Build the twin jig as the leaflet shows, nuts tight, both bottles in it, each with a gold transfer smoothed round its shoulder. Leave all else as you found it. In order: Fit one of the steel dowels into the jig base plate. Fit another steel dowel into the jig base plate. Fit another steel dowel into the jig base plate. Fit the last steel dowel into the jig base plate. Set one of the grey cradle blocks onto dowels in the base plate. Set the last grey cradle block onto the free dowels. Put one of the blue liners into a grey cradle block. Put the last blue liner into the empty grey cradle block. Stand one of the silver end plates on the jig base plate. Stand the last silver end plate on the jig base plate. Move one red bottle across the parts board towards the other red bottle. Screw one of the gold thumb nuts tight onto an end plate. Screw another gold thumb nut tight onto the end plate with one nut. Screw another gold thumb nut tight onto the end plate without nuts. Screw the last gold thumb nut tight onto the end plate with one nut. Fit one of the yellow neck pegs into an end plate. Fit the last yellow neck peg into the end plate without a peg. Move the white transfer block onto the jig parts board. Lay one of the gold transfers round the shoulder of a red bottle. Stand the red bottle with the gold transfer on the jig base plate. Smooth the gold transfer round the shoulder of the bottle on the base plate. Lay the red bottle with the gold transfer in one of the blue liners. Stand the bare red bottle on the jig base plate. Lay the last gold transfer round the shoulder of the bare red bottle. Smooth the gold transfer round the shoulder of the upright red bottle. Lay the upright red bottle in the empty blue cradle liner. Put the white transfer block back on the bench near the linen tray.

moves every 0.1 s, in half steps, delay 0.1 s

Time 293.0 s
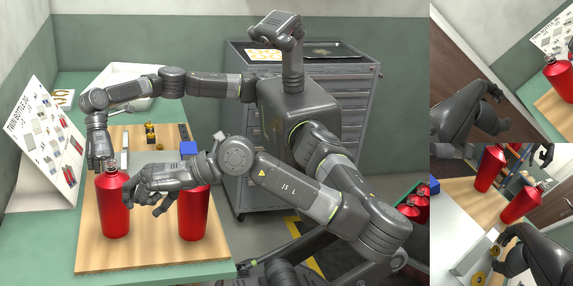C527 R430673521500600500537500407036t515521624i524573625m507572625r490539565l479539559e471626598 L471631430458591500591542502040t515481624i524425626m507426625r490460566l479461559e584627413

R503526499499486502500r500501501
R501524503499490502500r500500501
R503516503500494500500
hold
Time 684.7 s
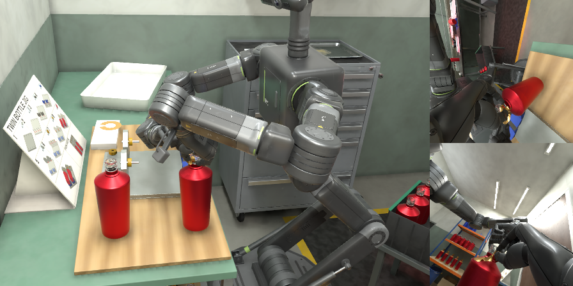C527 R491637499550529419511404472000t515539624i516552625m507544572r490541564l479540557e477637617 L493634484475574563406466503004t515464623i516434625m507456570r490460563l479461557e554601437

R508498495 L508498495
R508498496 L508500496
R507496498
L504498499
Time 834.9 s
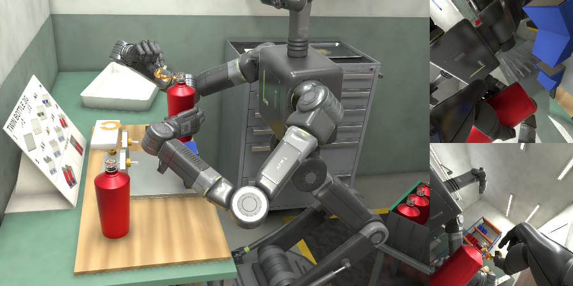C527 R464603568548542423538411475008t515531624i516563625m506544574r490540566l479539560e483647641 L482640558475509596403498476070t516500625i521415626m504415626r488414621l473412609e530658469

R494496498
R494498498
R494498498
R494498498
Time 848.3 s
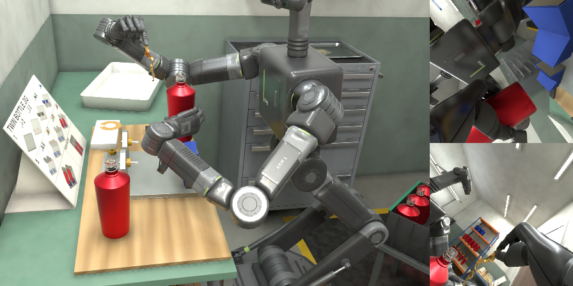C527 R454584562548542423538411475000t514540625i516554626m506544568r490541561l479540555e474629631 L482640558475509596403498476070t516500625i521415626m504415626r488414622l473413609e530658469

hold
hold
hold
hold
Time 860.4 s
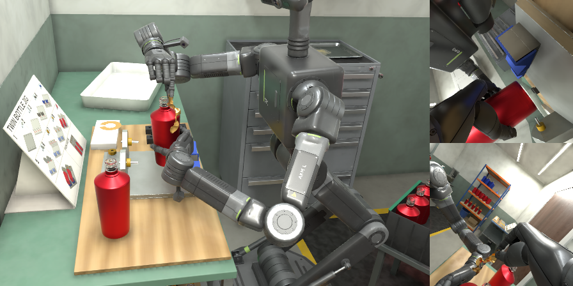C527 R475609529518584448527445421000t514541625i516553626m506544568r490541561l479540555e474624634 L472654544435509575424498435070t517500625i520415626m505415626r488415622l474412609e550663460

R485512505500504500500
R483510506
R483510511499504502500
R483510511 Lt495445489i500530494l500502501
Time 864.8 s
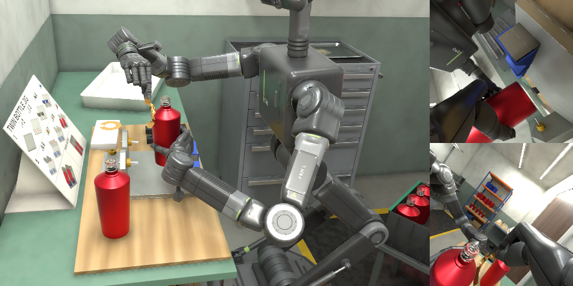C527 R460611533524582448535443425000t514541625i516553626m506544568r490541561l479540555e473625629 L472654544435509575424498435070t515500624i522416626m505415626r488414621l474411609e550663459

R513468481498502499500 L504492499496498499500
R518468485 L504488499494498498500
R521466489498500499500 L504488499493496495500
R522464493e496478494 L504488499493496495500
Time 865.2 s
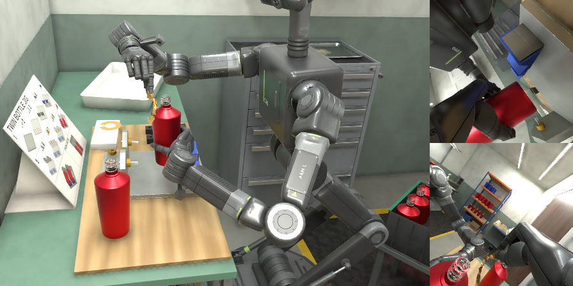C527 R463605529524582448534442426000t514541625i516553626m506544568r490541561l479540555e473622626 L472653544433513573426498433070t515500624i522416626m505415626r488414621l474411609e550661458

R523466496e497478497 L505488498493496495500
R524466498501500498500e498480499 L505488498495496496500
R526466499 L504488499495498496500
R526466503499500497500 L504490499495498496500
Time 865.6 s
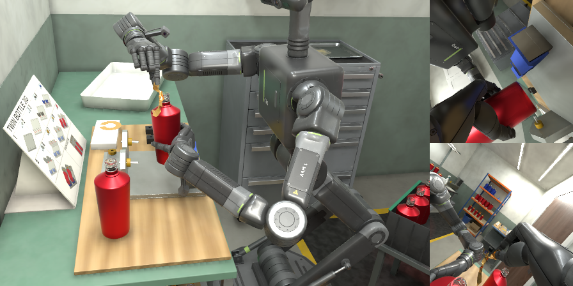C527 R467598527525582448533442425000t514541625i516553626m506544568r490541561l479540555e472617625 L473652543432518571427498431070t515500624i522416626m505415626r488414621l474411609e550659456

R525466507499500497500 L505488498492496497500t497445490
R524468511 L505488498493496495500
R519470518499500496500 L507486498492496493500
R513476524500500494500 L508484496486494491500
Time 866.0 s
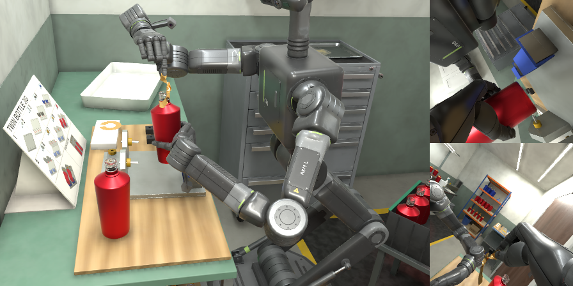C527 R472591529527581448532441426000t514541625i516553626m506544568r490541561l479540555e472615627 L473650542431524568429497429070t515500624i522416626m505415626r488414621l474411609e550656453

R505482527501500492500 L508480495483492488500
R502484530499500491500 L508478495482492485500
R501488532500500489500 L508478495482492485500
R501490532502500488500 L510478495482492485500e480458484
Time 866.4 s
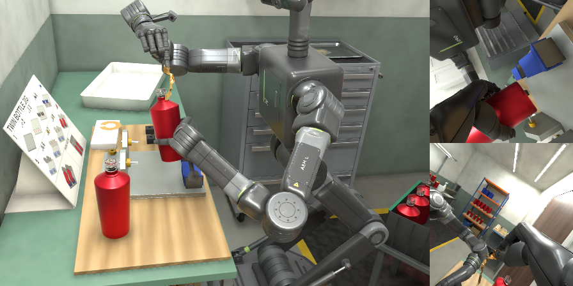C527 R472588535532579448528439426000t514541625i516553626m506544568r490541561l479540555e472615630 L475647540431540560433495426070t515500624i522416626m505415626r488414621l474411609e547648450

R498490533502498488500 L510478495483492483500e479458488
R498490533502498488500 L510478495483492483500t498445490e477462492
R497494533504498489500 L510478497483492483500e476464496
R497496533504498489500 L510478495483492483500
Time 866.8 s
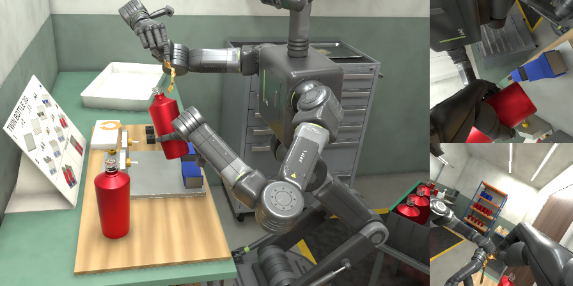C527 R472587541540577450523439424000t514541625i516553626m506544568r490541561l479540555e472616634 L477644539433556550437493423070t515500624i522416626m505415626r488414621l474411609e542640447

R494496534505496487500 L508476495483492483500
R494498534503496486500 L508476496485492484500
R493502536505494487500 L508478496485492484500
R491504535505494485500 L508478495485492482500t499445490r500509500
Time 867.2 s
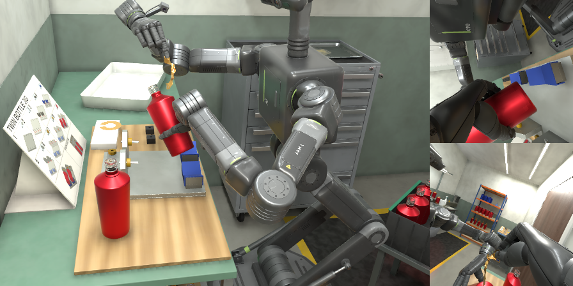C527 R470587549548574454520439423000t514541625i516553626m506544568r490541561l479540555e473617636 L478641537439569538440492420070t515500624i522416626m505415626r488414621l474411609e537633448

R490504533505494485500e502500511 L508476495483492481500
R491506531507494488500 L510476497485494482500
R492506527506494489500 L507480498488494485500
R496506518503494491500 L507486498491494490500
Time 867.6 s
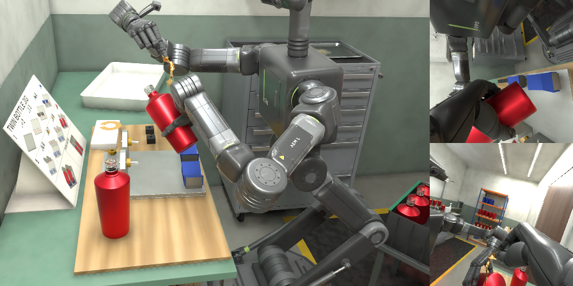C527 R468588555557571459517441421000t514541625i516553626m506544568r490541561l479540555e473617638 L480638536447580528443491418070t515500625i522416626m505415626r488414622l473411609e531627450

R498502510
L504492499498500499500
hold
hold
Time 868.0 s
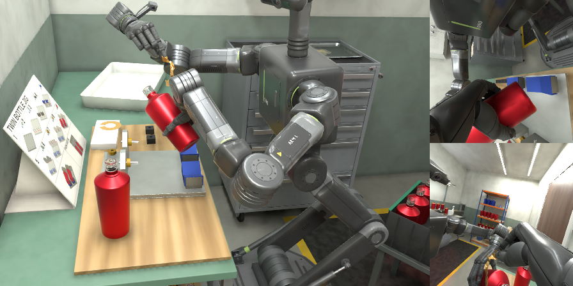C527 R468589556560570460517441421000t514541625i516553626m506544568r490541561l479540555e473618638 L480637535449582525444490418070t515500625i522416626m505415626r488414622l473411609e530626450

Lt500445490
hold
hold
hold
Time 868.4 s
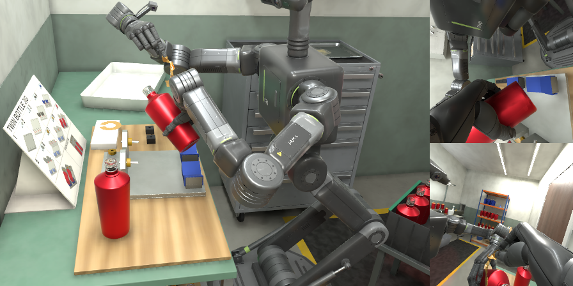C527 R468589556560570460517441421000t514541625i516553626m506544568r490541561l479540555e473618638 L480637535449582525444490418070t516500625i522416626m505415626r488414622l473411609e530626450

hold
hold
hold
hold
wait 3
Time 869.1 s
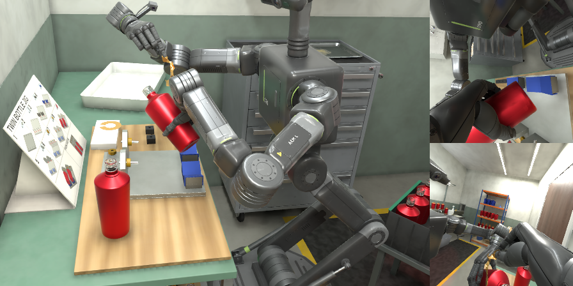C527 R468589556560570460517441421000t514541625i516553626m506544568r490541561l479540555e473618638 L480637535449582525444490418070t516500625i522416626m505415626r488414622l473411609e530626450

hold
hold
Lt500445489i498530494l501503501
hold
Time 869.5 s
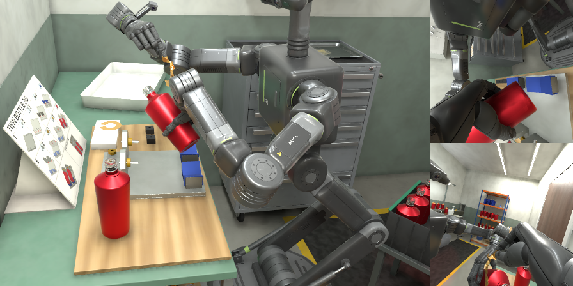C527 R468589556560570460517441421000t514541625i516553626m506544568r490541561l479540555e473618638 L480637535449582525444490418070t516500625i521416626m505415626r488414622l473411609e530626450

hold
hold
hold
hold
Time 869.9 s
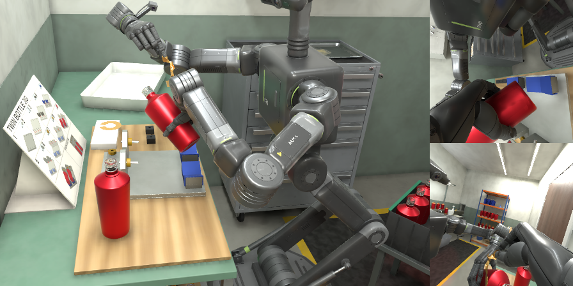C527 R468589556560570460517441421000t514541625i516553626m506544568r490541561l479540555e473618638 L480637535449582525444490418070t517500625i520415626m504415626r488414622l473412609e530626450

hold
R503502503
R505508504
R504516506
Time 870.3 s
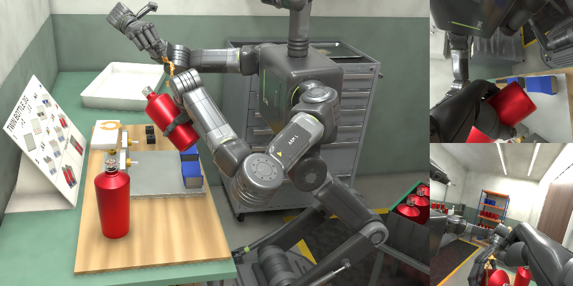C527 R468590556560570460517441421000t514541625i516553626m506544568r490541561l479540555e474619639 L480637535449582525444490418070t517500625i520415626m504415626r488414622l473412609e530626450

R504522508 Lt497445489r500508499
R502522507
R502522505
R503522503
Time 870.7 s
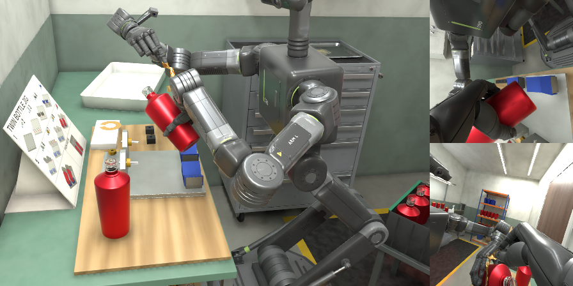C527 R468595557560570460517441421000t514541625i516553626m506544568r490541561l479540555e474622640 L480637535449582525444490418070t517500625i520415626m504415626r487414622l473412609e530626450

R501524503
R499524502
R499524502
R500524500
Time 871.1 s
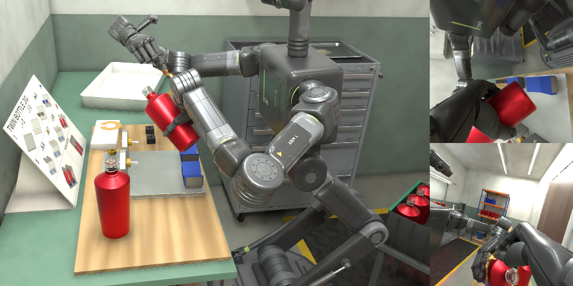C527 R468600558560570460517441421000t514541625i516553626m506544568r490541561l479540555e475626641 L480637535449582525444490418070t517500625i520415626m504415626r487414622l473412609e530626450

R501522498
R500516494 Lt496445489
R502510490
R504502484e496496492
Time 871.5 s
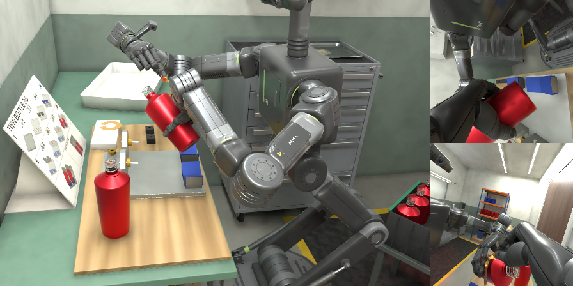C527 R467604556560570460517441421000t514541625i516553626m506544568r490541561l479540555e476628641 L480637535449582525444490418070t517500625i520415626m504415626r487414622l473412609e530626450

R504496478e495490490
R503494475e494492483
R503494475
R500496477
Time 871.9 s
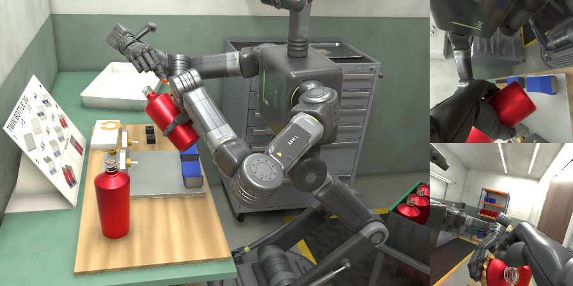C527 R467604551560570460517441421000t514541625i516553626m506544568r490541561l479540555e474627637 L480638535449582525444490418070t517500625i520415626m504415626r487414622l473412609e530626450

R500496477
R498500476 Lt495445489r501509499
R496502477
R493502478498502499500
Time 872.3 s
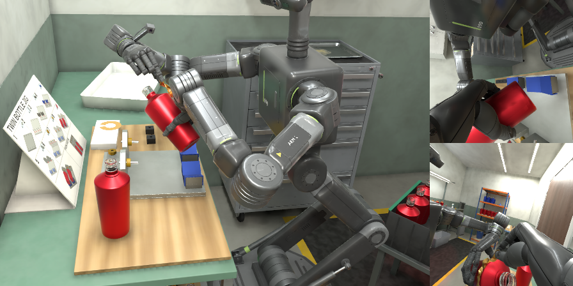C527 R466604546560570460517441421000t514541625i516553626m506544568r490541561l479540555e474626633 L480637535449582525444490418070t516500625i520415626m504415626r488414622l473412609e530626450

R490500479496502499500
R490500481496502499500
R486502484496502499500
R486506484494504498500
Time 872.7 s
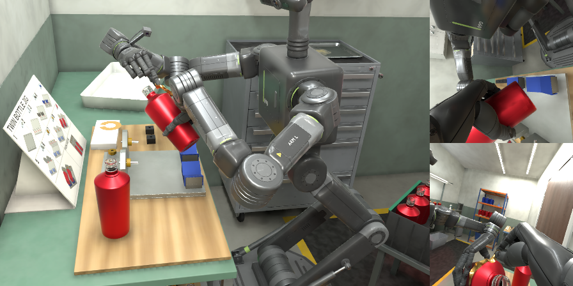C527 R463605541560568458515439422000t514541625i516553626m506544568r490541561l479540555e473626629 L480637535449582525444490418070t516500625i520415626m504415626r488414622l473412609e530626450

R486508486
R485510488496502499500
R484510490494502498500
R488510493
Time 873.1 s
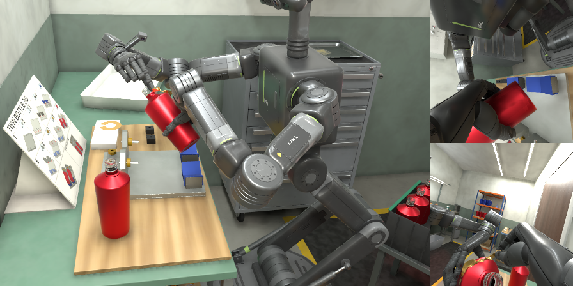C527 R460608538560565455513436424000t514541625i516553626m506544568r490541561l479540555e474627626 L480637535449582525444490418070t516500625i520415626m504415626r488414622l473412609e530626450

R492506497498502499500
R498502499
hold
hold
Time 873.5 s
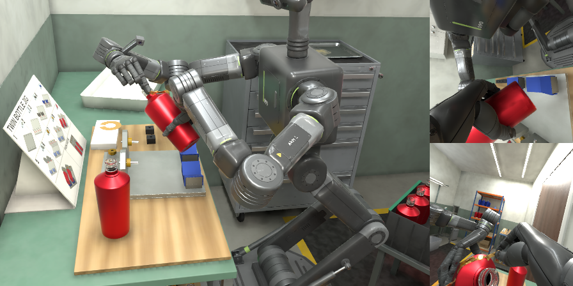C527 R459609537560565454512435425000t514541625i516553626m506544568r490541561l479540555e474628625 L480637535449582525444490418070t516500625i520415626m504415626r488414622l473412609e530626450

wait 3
R505492504
R509486505502498501500
R514478507504498501500
R520476509505498504500
R521476512505498504500
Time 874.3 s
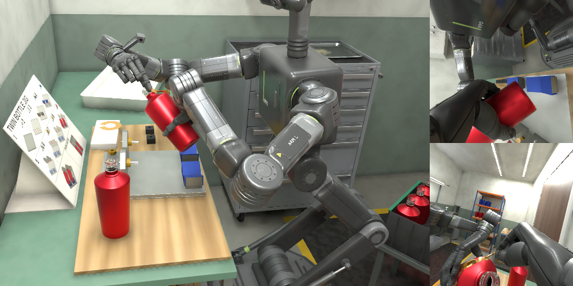C527 R460606538560566455513437424000t514541625i516553626m506544568r490541561l479540555e473626626 L480637535449582525444490418070t516500624i520415626m504415626r488414622l473412609e530626450

R522476516505496504500e499482515
R522478521506496502500
R522482521
R524484517502498501500
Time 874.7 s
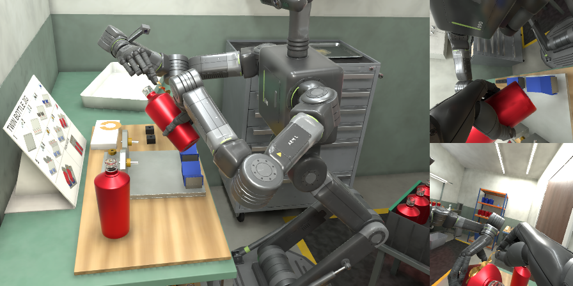C527 R465602541560569460516440421000t514541625i516553626m506544568r490541561l479540555e473623629 L480637535449582525444490418070t516500624i520415626m504415626r488414622l473412609e530626450

R526484516
R528486517
R527490520
R526492522
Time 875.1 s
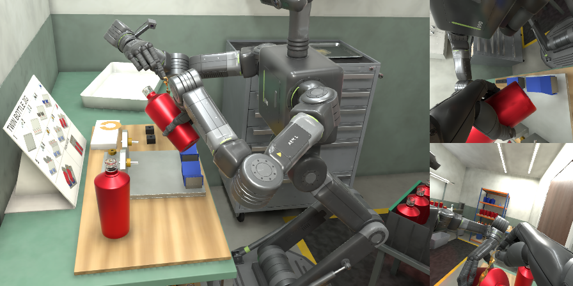C527 R470599545560570460517441421000t514541625i516553626m506544568r490541561l479540555e473624633 L480637535449582525444490418070t516500624i520415626m504415626r488414622l473412609e530626450

R526494522
R525496524
R523496525
R520498526
